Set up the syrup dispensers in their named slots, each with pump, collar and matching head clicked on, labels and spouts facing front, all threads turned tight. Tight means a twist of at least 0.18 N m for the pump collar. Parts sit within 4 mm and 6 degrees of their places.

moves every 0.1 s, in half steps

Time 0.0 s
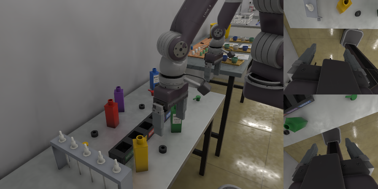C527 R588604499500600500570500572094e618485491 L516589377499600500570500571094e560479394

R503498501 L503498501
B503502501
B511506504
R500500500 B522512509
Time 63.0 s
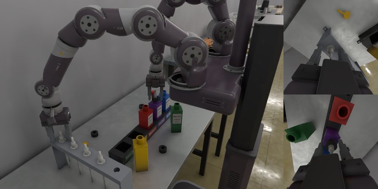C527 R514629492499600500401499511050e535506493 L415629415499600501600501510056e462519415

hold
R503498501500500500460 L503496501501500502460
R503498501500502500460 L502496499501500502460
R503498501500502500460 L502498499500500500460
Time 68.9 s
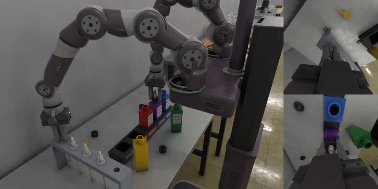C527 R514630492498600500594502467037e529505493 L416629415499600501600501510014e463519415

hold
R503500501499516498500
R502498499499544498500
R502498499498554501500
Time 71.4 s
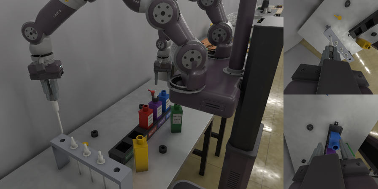C527 R528622524499600500599501487056e540496516 L417582418499600501600501510014e479493416

R553520612500434500500e543524587 L548462556
R551520613503432501500e541522584 L561484575
R554524611503430498500e540528579 L570496585e539474536
R553522612502428499500 L574496590e540470538
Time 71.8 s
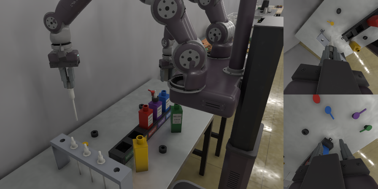C527 R536626544499600499596501530056e549501533 L428579431498600500600502510014e488484423

R551520613503428501500 L576496589e539474536
R553520612503428501500 L576498586e541480535
R551520610504430499500 L577498583e540484533
R550520609503432498500 L580498581e539486532
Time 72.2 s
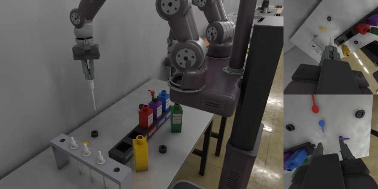C527 R546630568499600499568502573056e559507548 L443579450498600500600502510014e497479430

R550520611503432498500 L582498580e540488531
R547524608503436498500 L583498579e538490530
R546530602503442501500 L583500579e535492529
R541536591503448501500 L585498575e536492528
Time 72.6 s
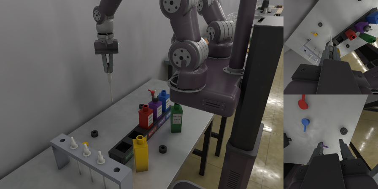C527 R557636593499600499524501597056e568517559 L463579470498600500600502510014e506476436

R535544580503456498500 L587500571e535494527
R529554563503462498500 L588498568
R520564547503466501500 L590498567
R513566530503474501500 L592500563
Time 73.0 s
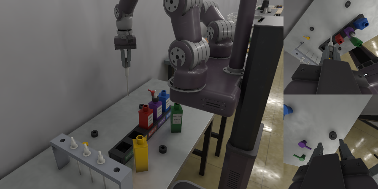C527 R562648606499600499497501600056e572532566 L482579485498600501600502510014e514475442

R507560514503482501500 L593500562
R503548505504488499500 L594498559
R502532499 L596498558
R501516497 L596498558
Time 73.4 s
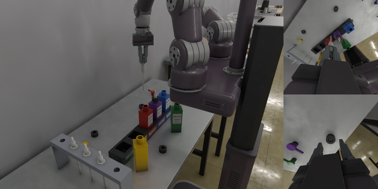C527 R563657607500600501490499599056e572543568 L502579498499600501600501510014e522475447

R499504498500500500500 L597500557
L598500554
L597500552
R501498497 L583510543
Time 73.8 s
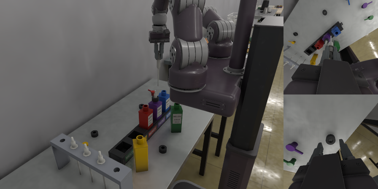C527 R563658607500600500490500599056e572544568 L519579508499600501600501510014e529477454

L560526531
L534534518
L513528505
L503516498
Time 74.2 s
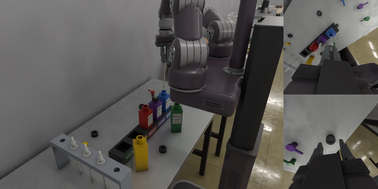C527 R563658607500600500490500599056e572544568 L528585513500600501600500510014e532481460

L501506497
hold
hold
hold
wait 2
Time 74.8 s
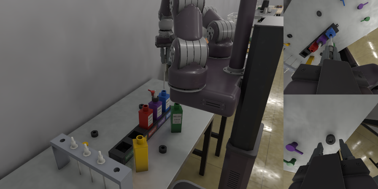C527 R563658607500600500490500599056e572544568 L528586513500600501600500510014e532481460

R498496497 L498498494
R497496495
hold
hold
hold
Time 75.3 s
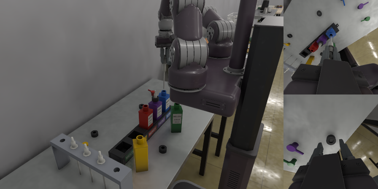C527 R562658607500600500490500599056e572543568 L528586513500600501600500510014e532481460

L499506496
L499516496
L499528496
L501542497
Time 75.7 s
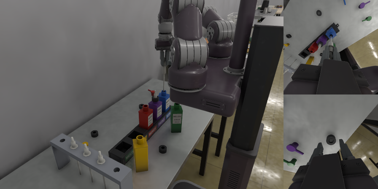C527 R562658607500600500490500599056e572543568 L528590513500600501600500510014e532483462

L501560497
L501574497
L501580497
L501578497503500501500
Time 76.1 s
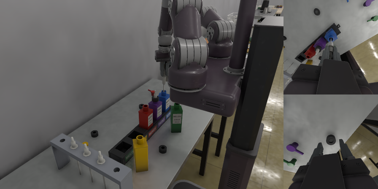C527 R562658607500600500490500599056e572543568 L527606513500600501600500510014e531491470

L501566497
L501554497
L501546497
R501500497 L501540494
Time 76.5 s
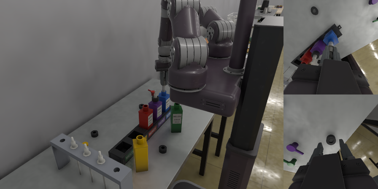C527 R562658607500600500490500599056e572543568 L527617513499600501600500510014e531499476

R501510497 L501534497
R501522497 L501530497
R501532497 L501526497
R501534497 L501520497
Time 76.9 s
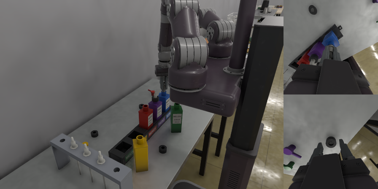C527 R562662607500600500490500599056e572548568 L527624513499600502600500510014e531504480

R501526497 L501514497
R501516497 L501508497
R501508497 L501504497
R501502497
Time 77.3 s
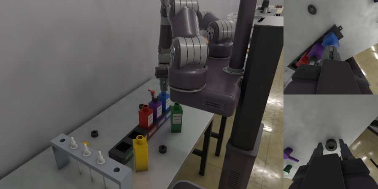C527 R562667607500600500490500599056e572553568 L528627513499600502600500510014e530506481

hold
R501498497500500500460
R502498499500500500460
R501498497500500500460
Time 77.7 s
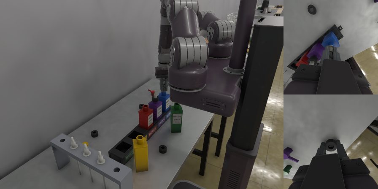C527 R562667607500600500490500599037e572553568 L528627513500600502600500510014e530506481

R501498497
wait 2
L501500497500500500540
L501500497500500500540
L501500497500500500537
L501498497
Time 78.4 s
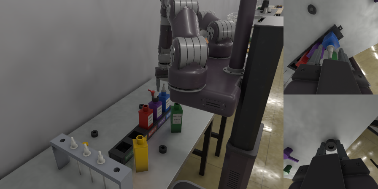C527 R562667607500600500490500599037e572553568 L528627513500600502600500510054e530506481

R501486497 L501486497
R499468496502496499500 L501466497
R495446486500486500500 L497450492500498500500
R489430466500476500500 L490440485500496500500
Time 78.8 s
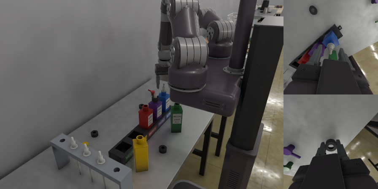C527 R562663607500600501487499599037e572546568 L527623513500600502600500510056e530502478

R482422445500464500500 L480442470500494500500
R474422423498454501500 L464448452500492500500
R468426408498444501500 L449460436500488500500
R463432400497436499500 L439470425498486501500
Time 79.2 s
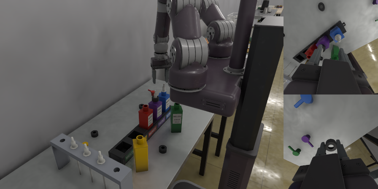C527 R557646592499600501455498589037e567526562 L520610504500600502599500516056e526491469

R463438397497432499500 L436480418498486501500
R463442397498430501500 L434488414498484501500
R463444397498428501500 L433492410498482501500
R463444397498426501500 L435492409498482501500
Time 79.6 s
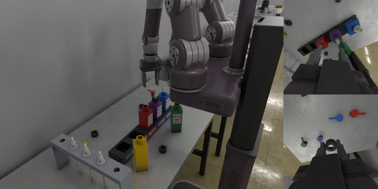C527 R549634571499600501418499557037e561511550 L506607487499600502596500528056e518486458

R463444397498426501500 L437494408498480501500
R465446396497426499500 L439494408498480501500
R463444397500426500500 L440494405498478501500
R462444395500428500500 L443494406498478501500
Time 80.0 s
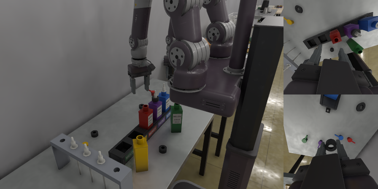C527 R542622549499600501400499507037e555498534 L493606467500600501591500541056e509483447

R462444395498430501500 L444494405498478501500
R464444394497432499500 L448494403498478501500
R462446395497438499500 L450494403498478501500
R462452395498444501500 L451492400498480501500
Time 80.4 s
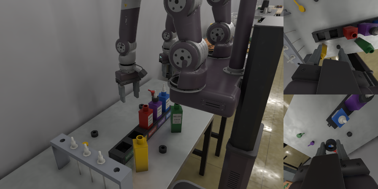C527 R534611528499600501409499459037e554488516 L481605447500600501583499555056e502481435

R466466404498456501500e505482455 L453492399498480501500e469494441
R474486423497468499500e490490454 L457494399498478501500e482496466
R482504449497480499500e484502472 L461496398497478502500e480502439
R493516476498490501500e483512490 L461494398498480501500e487502439
